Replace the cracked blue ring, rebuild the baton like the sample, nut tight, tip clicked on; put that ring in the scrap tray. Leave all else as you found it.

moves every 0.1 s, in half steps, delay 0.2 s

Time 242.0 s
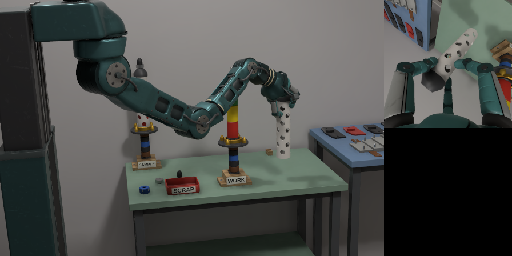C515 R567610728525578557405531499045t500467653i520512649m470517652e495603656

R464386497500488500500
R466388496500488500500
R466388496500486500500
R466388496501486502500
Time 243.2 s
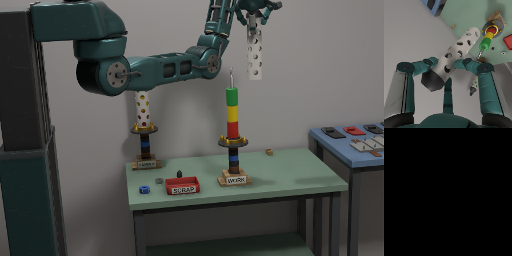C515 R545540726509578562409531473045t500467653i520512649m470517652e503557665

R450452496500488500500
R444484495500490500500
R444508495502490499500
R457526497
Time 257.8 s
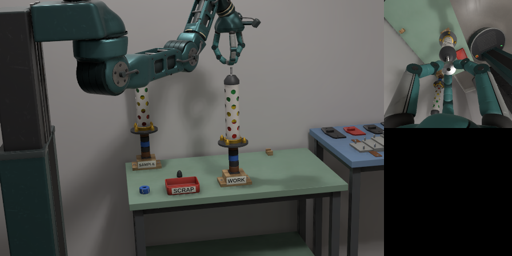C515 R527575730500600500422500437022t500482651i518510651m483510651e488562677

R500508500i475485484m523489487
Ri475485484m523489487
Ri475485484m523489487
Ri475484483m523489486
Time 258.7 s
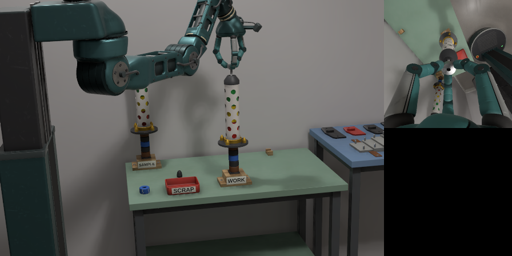C515 R528578730500600500422500437022t500482651i518510651m483510651e488566677

R500510500498508501500t501518490i475484483m523489486
R500502500500520500500t501518490i475484483m523489486
R500502500500536500500i475484484m523490487
R500502500500550500500i475484484m523490487
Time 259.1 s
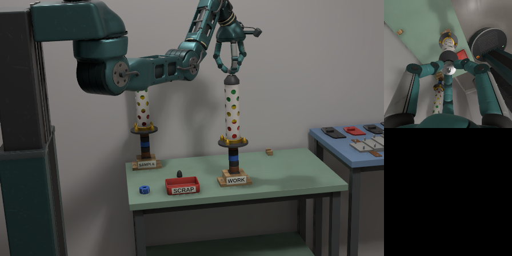C515 R528581730500600500420500440022t500482651i518510651m483510651e487567677

R500502500500564500500t501518491i475484484m523490487
R500502500500574500500t501518491i475484484m523490487
R500502500498580501500t501518491i475484484m523490487
R500502500498576501500t501518491i475484484m523490487
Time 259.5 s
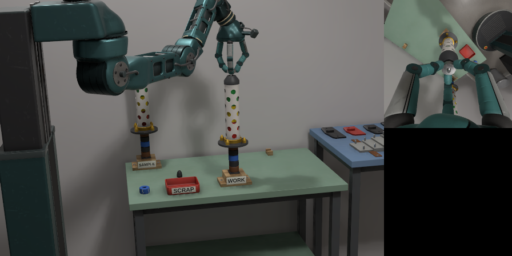C515 R528581730500600500403500475022t500482651i518510651m483510651e484562680

R500502500500560500500t501518491i475484484m523490487
R500502500502544499500t501517491i476485484m522490487
R500502500500526500500t500509496i488492494m511495495
R500502500500512500500t500499500i500500501m500500501
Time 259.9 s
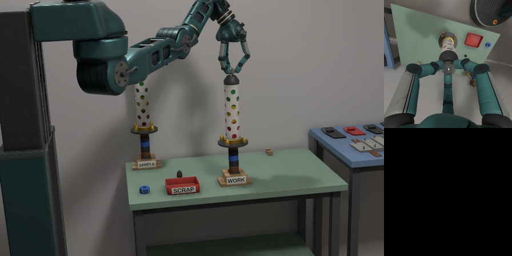C515 R528581730500600500404500527022t500482651i518510651m483510651e482548680

Ri501500500m499500500
Rt500499500i501501500m499501500
Rt500499499i501501499m499501499
Rt500497500i502501500m498501500
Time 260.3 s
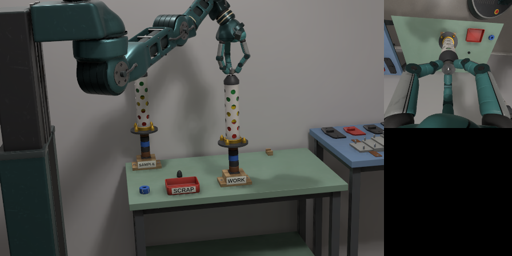C515 R528581729500600500405500532026t500480652i519511652m482511652e481543679

Rt500490500i507504500m493504500
Rt500491501m493504501
hold
Ri502501501
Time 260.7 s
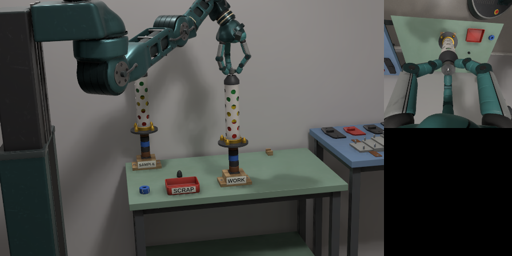C515 R528582730500600500405500532037t500473652i524514652m478513652e481543679

R500500500500496500500
R499504498500490500500
R499506498500472500500t500502499i497498499m503498499
R499504498500450500500t500509497i488493495m512493495
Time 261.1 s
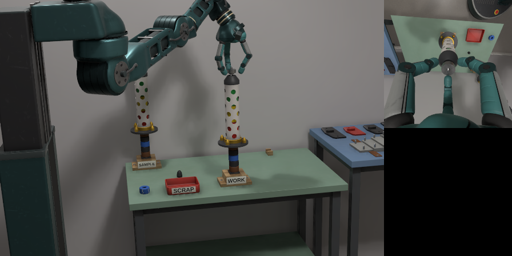C515 R528582730500600500405500530045t500469652i527516653m474515652e482547680

R499500498500432500500t500503499i495497498m504498498
R499500498500420500500t500509497i488493495m511494495
R502500499500412500500t500498502i502501503m497502503
R502500499500412500500t500500503i506503503m495503504
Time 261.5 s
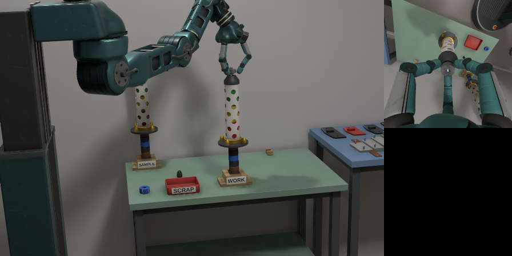C515 R527582729500600500400500492030t500475650i519511650m481511649e484563680

R502500499500422500500t500501500i498499499m502499500
R500500500500450500500t500513495i483490492m516491492
R500498500500478500500t500500501i501501501m499501501
R500498500500498500500t500499501i501501501m500500501
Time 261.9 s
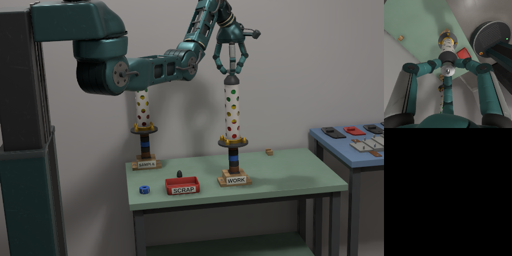C515 R528583729500600500423500436025t500478651i517510650m483510650e487569677

R499498498500516500500t500508497i491495496m510494496
R500500500500548500500t500516492i480489489m521488488
R500500500500574500500t500512494i486492492m515491491
R500500500500588500500t500511495m514492492
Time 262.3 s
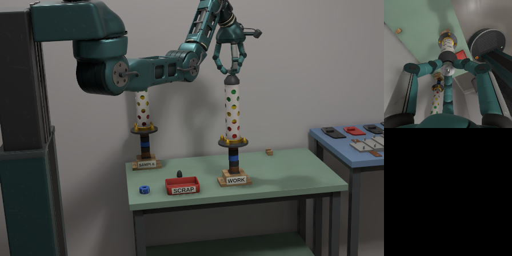C515 R527582729500600500416500446023t500479651i517510650m483510651e486568678

R497498499500590500500
R500498500500580500500t500512495i486492493m515491492
R500498500500570500500i486492492
R502498499499552498500t500506497i493496496m508495496
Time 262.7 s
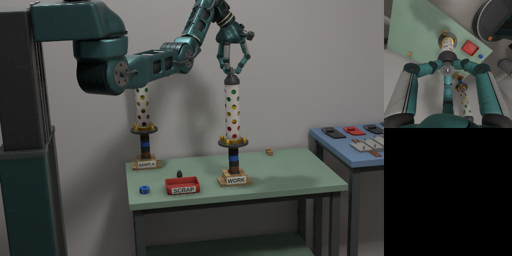C515 R527583729499600500400499499023t500479651i517510650m483510651e483558680

R501498497499532498500t500500499i499500500m501500500
Rt500499500i501500500m499500500
R500500500500498500500t500499500i501501500m499501500
R500500500500476500500t500498500i501501500m499501500
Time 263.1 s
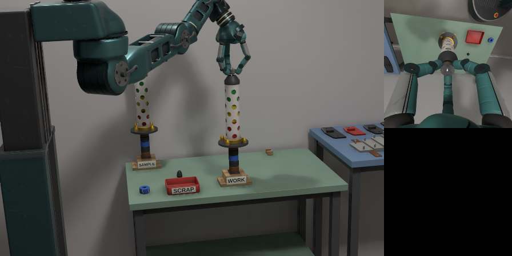C515 R527582729500600500405500530026t500478651i518510651m482510651e482547680

R500500500501448502500t500497500i502501500m498501500
R500502500501426502500t500498500m498501499
R502500499500414500500
R501500497500410500500t500502501i499499501m502499501
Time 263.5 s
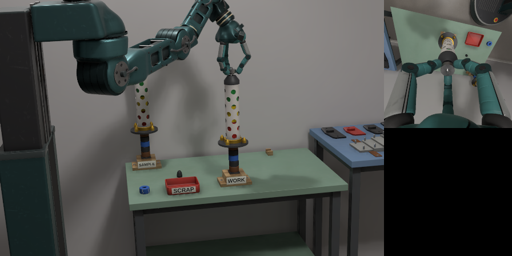C515 R527582729499600500400499506031t500475651i520511651m480511651e483559680

R499500498500410500500i499499502m501500502
R500500500500424500500t500503501m501499501
R500500500500452500500t500501500i499500500
Rt500507498i490494496m510494496
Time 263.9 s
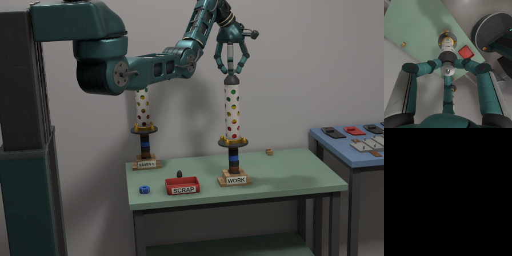C515 R527582729500600499419500441029t500477652i520511653m480511652e487568677

R500500500500500500500t500514494i482490490m518490491
R500500500500520500500t500512495i484491492m515491492
R500498500500550500500t500512495i484491492m515491492
R500498500500576500500t500511495i486492493m514492493
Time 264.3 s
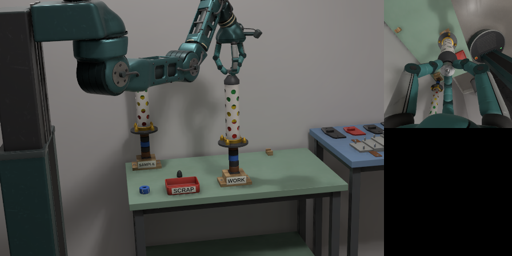C515 R527583729500600499421500439023t500479652i517510651m483510651e487569677

R500498500500590500500t500510495i487493493m513493493
R497498499500588500500t500510496i488493494m511493494
R500498500501578497500m512493494
R500498500499568498500t500509496i489493494m511493494
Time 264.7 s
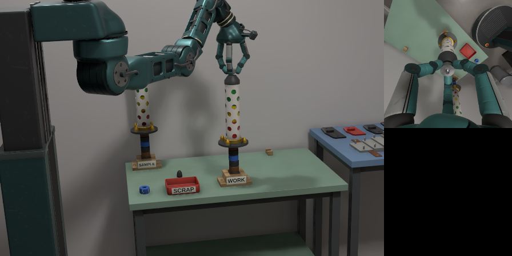C515 R527582729499600500400499492023t500479652i517510652m483510651e483561680

R500498500500552500500t500504498i495497497m505497497
R501498497500530500500t500500499i500500501m500500501
Rt500499500i501500500m499500500
R499500498500496500500t500499500i501501500m499501500
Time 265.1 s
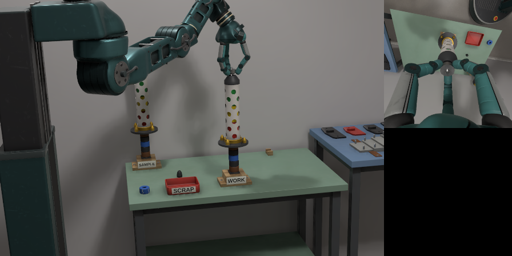C515 R527582729499600500404500528025t500478652i517510652m483510651e482547680

R500500500500474500500t500498500i502501499m499501499
R501502502500446500500t500497500i503502500m498501500
R500502500500424500500t500495500i505503500m495503500
R501500497500412500500
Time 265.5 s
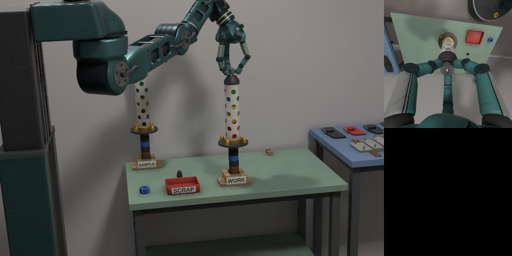C515 R527582729500600500402500518029t500476652i519511652m481511652e482555680

R501500497500410500500t500503501i497498501m502499501
R499500498500412500500t500503501i497498501m503498501
R500500500500428500500t500504500i496498500
R500500500500454500500t500503499i496498499m503498499
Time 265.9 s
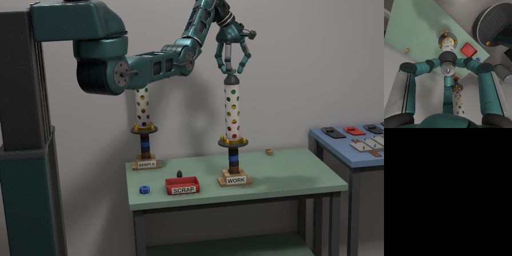C515 R527582729500600500409500458034t500474652i522512653m479512652e486568678

Rt500509497i488493495m511494495
R500500500501502502500t500516493i480489489m519489489
R500500500501524502500t500514494
R500498500500554500500t500512495i484491491m516491492
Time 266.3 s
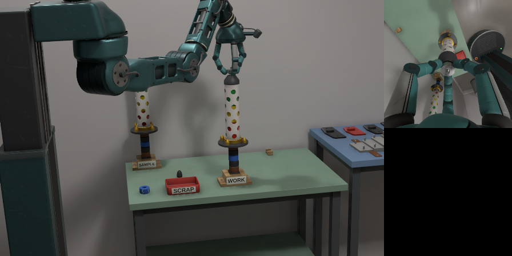C515 R527582729500600500425500434025t500479652i517510652m483510652e488569677

R498498501500578500500t500511495i485491492m515491492
R498498501500590500500m516491492
R500498500500588500500t500512495i484491491m517490491
R500498500499576498500t500513494i482490490m518489490
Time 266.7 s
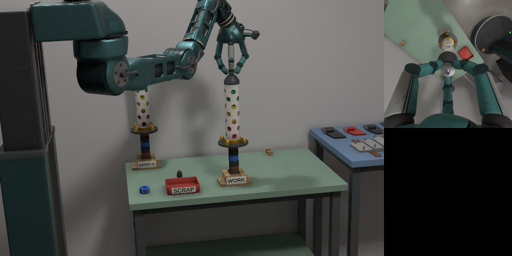C515 R527583729499600500404499471023t500480651i517510652m483510651e484564679

R500498500499566498500t500512495i484491491m516490491
R499498498500548500500t500505498i492496497m508496497
R499498498500530500500t500499500i501500500m499500500
Rt500499500
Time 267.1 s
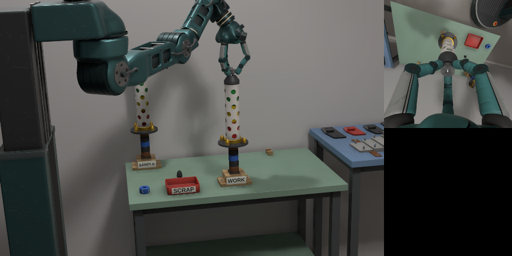C515 R527583729500600500403500523023t500479651i517510652m483510651e482550680

R500498500500504500500t500499500i501501500m499501500
R500500500t500498500i501501500m499501500
Rt500496500i503502500m497502500
Rt500495500i506503500m495503500
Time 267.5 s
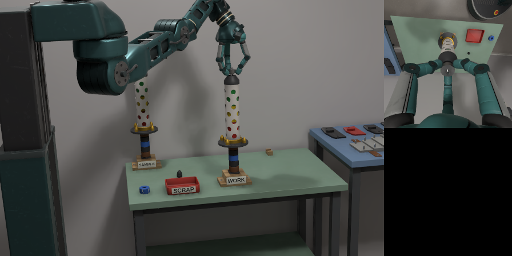C515 R527582729500600500405500532028t500477652i519511652m481511652e481545680

hold
hold
R502500499500496500500m498501500
R500500500500490500500
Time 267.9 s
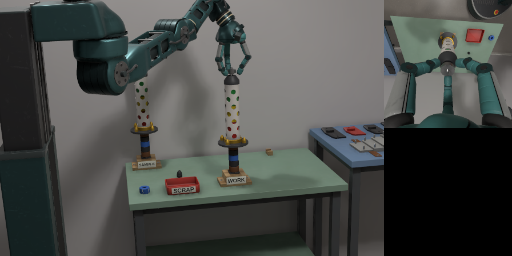C515 R527582729500600500405500532039t500472652i524514652m476514652e481546680

R500500500500470500500
R500500500500444500500
R502500499500424500500
R502500499500412500500t500499500
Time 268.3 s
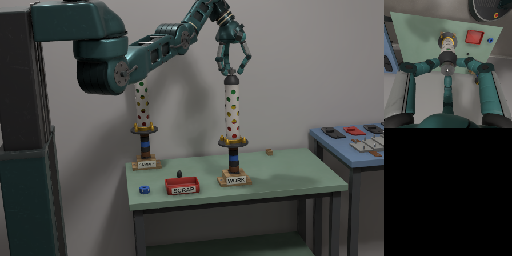C515 R527582729500600500401500517040t500472652i525514652m475514652e482556680

R499500498500410500500t500504500i496498500m504498500
R499500498500412500500
R502498499500430500500i496498500
R502500499500458500500t500504500i496498500m504498500
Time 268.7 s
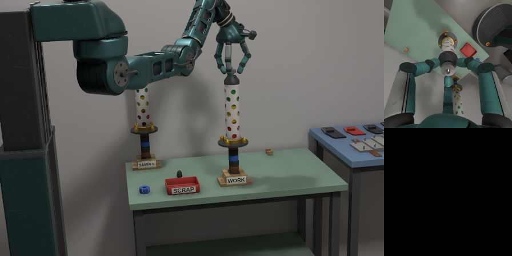C515 R527582729500600500410500457037t500474652i523513652m477513652e486568678

Rt500501500i498499499m502499499
R500500500501502502500t500506498i491495496m509495496
R498500501501526502500t500500501i499499500m501500500
R499498498500556500500t500505499i494496498m506496498
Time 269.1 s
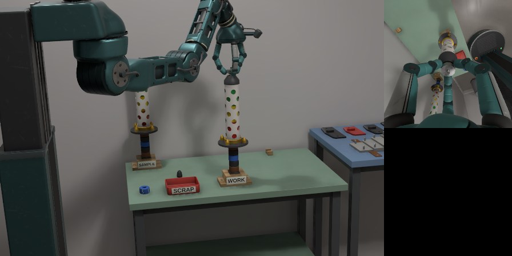C515 R528582729500600500424500435028t500477652i519511652m480511652e488569677

R497498499500580500500t500509496i488493495m511493495
R498500501500590500500t500511495i486492493m514492493
R498498501499586498500
R500498500499576498500t500511495i486492492m515491492
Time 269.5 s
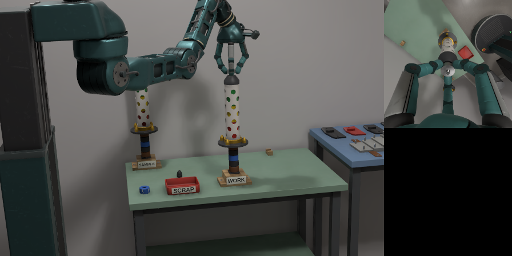C515 R527583729499600500404499472024t500480651i517510651m482510651e484564679

R500498500500566500500t500509495i488493493m513492493
R500498500500548500500t500504499i495497498m506497498
R499498498499526498500t500499500i501500500m499500500
Rt500499500
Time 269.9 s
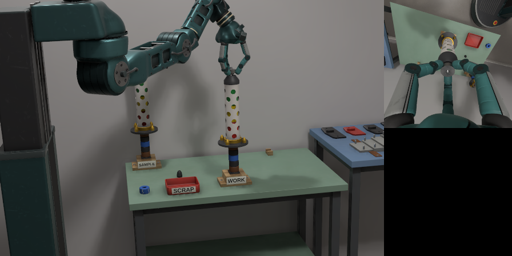C515 R527583729499600500404499527024t500479651i517510651m482510651e482549680

R500500500500494500500t500498500i501501500m499501500
R501500502501468502500t500498500i502501500m498501500
R500500500500440500500t500496500i504503500m496502500
R502502499500420500500t500495500i505503500
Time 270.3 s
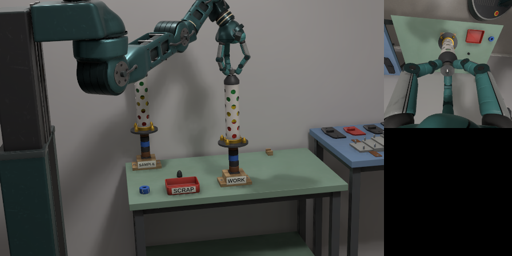C515 R527582729500600500404500527028t500477652i518511652m480511652e482552680

R501502497500412500500t500499501i502501501m499501501
R501500497500410500500t500503501i497499501m503498501
R499498498500412500500i497498501
R502498499500432500500i499499500m502499500
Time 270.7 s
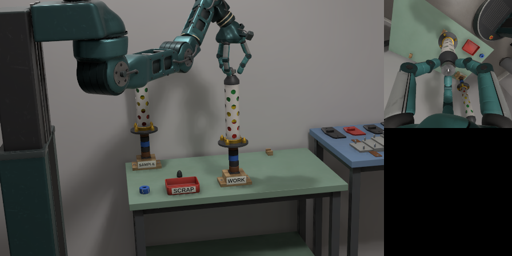C515 R527582729500600500405500470036t500473652i522513652m477513652e485566679

R500500500500460500500t500506498i493496497m507496497
R500500500t500502499i499499499m501499499
R500500500500504500500t500507497i492495496m509495496
R500500500501530502500t500513494i484491492m516491492
